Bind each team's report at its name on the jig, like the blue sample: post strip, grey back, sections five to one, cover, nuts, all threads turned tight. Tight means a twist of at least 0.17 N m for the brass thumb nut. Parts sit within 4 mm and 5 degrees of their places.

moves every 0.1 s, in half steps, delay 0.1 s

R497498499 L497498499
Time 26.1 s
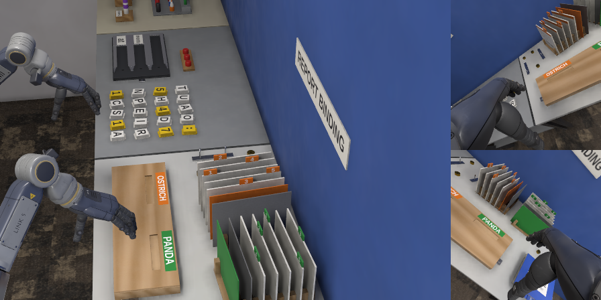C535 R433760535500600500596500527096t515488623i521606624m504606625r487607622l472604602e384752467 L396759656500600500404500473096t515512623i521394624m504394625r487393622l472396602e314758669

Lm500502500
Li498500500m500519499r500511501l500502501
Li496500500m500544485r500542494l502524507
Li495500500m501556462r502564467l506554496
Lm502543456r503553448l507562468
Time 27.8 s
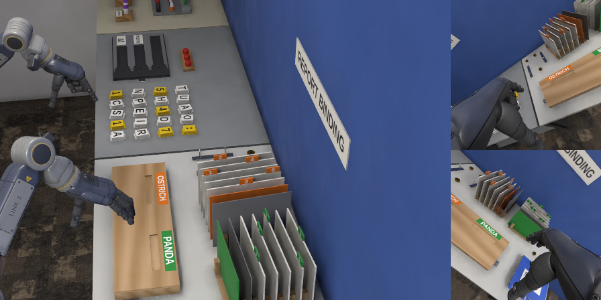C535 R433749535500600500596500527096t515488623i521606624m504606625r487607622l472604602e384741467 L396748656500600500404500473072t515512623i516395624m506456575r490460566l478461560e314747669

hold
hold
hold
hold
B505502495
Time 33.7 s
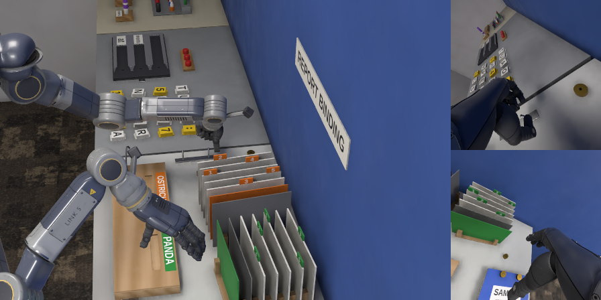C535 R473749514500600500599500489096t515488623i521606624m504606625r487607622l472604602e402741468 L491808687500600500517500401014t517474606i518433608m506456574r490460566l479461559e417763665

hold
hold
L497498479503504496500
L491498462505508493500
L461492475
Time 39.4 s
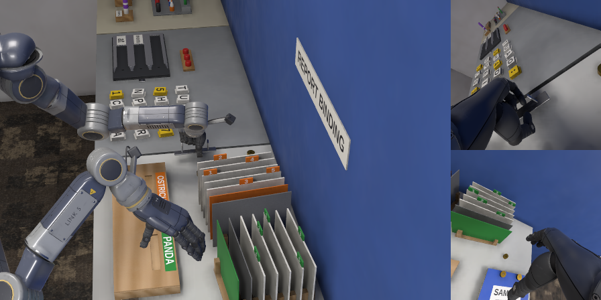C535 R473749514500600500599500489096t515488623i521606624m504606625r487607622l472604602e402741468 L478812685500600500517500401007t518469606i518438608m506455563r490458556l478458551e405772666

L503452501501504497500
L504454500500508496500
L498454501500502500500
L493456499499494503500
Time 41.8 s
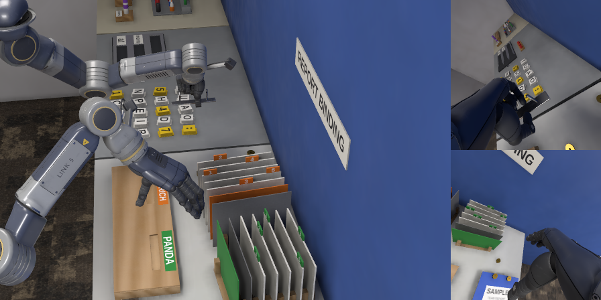C535 R473720514500600500599500489096t515488623i521606624m504606625r487607622l472604602e402714469 L479767685500600500517500401007t518469606i518438608m506455563r490458556l478458551e409740670

R497458499e501460502 L497458499e502458499
R497458499e501458502 L497456499e504458498
R497458499e501458502 L497458499e502458499
R497460499e500460500 L497460499e502458499
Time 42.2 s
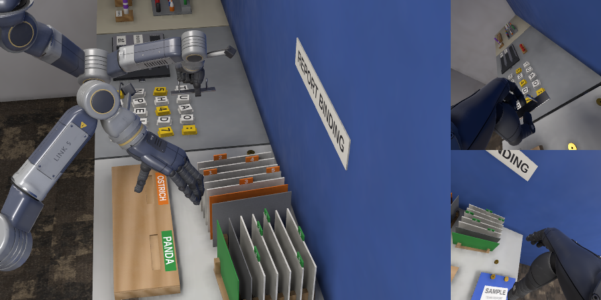C535 R473711514500600500599500489096t515488623i521606624m504606625r487607622l472604602e402705469 L479758685500600500517500401007t518469606i518438608m506455563r490458556l478458551e409731670

R496466500e498464501 L497464499e501460497
R496476500e496472502 L497474499e501468497
R497486499 L497486499e501482497
hold
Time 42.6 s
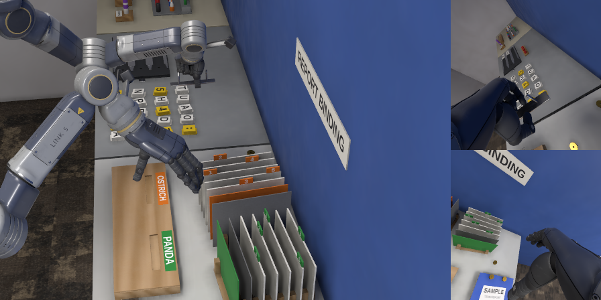C535 R473705514500600500599500489096t515488623i521606624m504606625r487607622l472604602e402697468 L479752685500600500517500401007t518469606i518438608m506455563r490458556l478458551e408723669

hold
hold
hold
L495500498500512500500
L493506495500528500500
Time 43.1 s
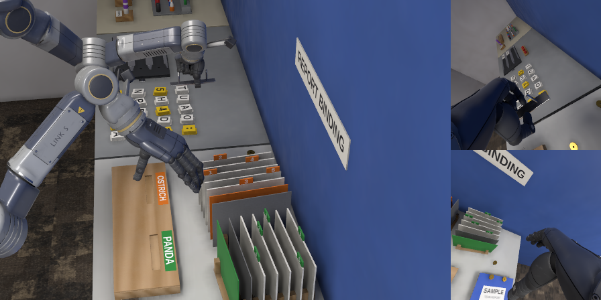C535 R473705514500600500599500489096t515488623i521606624m504606625r487607622l472604602e402696468 L479752685500600500517500401007t518469606i518438608m506455563r490458556l478458551e408722669

L492512493499542503500
L491514491499554503500
L490516489498560501500e447518515
L491518486496562502500e444516514
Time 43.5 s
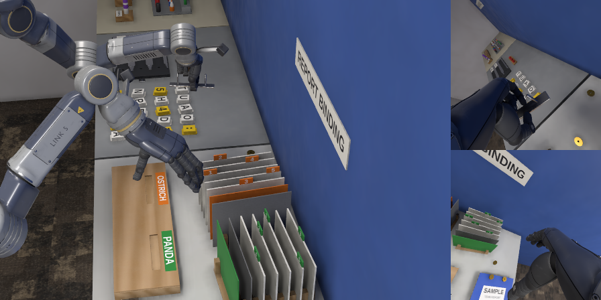C535 R473705514500600500599500489096t515488623i521606624m504606625r487607622l472604602e402696468 L478754683498600500487499401007t518469606i518438608m506455563r490458556l478458551e400726671

L490518485496562502500e446516508
R497500499 L489518486496562502500e444516505
L489518486496562502500e446512504
L488518484496562502500e450510502
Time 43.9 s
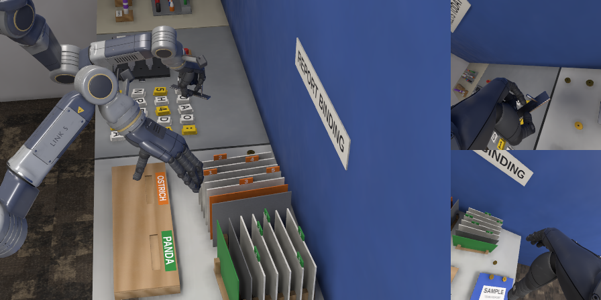C535 R473705514500600500599500489096t515488623i521606624m504606625r487607622l472604602e402696468 L476759680496600498443496418007t518469606i518438608m506455563r490458556l478458551e388730673

L485520483496562502500e454506502
L485520483496564500500e459502507
L485520483494564501500e464498509
L485520483494562501500e472494511
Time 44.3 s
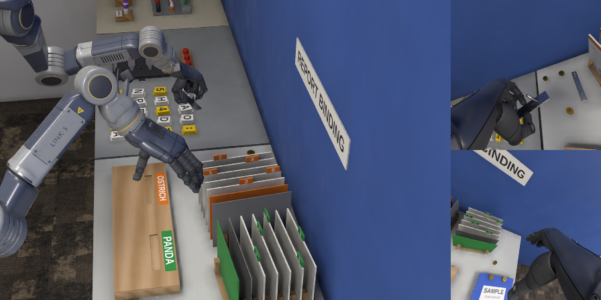C535 R473705514500600500599500489096t515488623i521606624m504606625r487607622l472604602e402696468 L473763676494600498412494453007t518469606i518438608m506455563r490458556l478458551e377731674

L484522481496562500500e478488515
L483522479496562500500
L481522478494562501500
L480524477494564501500
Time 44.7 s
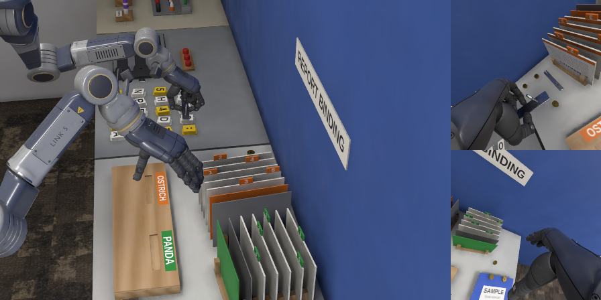C535 R473705514500600500599500489096t515488623i521606624m504606625r487607622l472604602e402696468 L470769672492600497400492499007t518469606i518438608m506455563r490458556l478458551e372729676

L479524475493564499500
L481524474493562499500
L478526473493562499500
L477526471495562498500
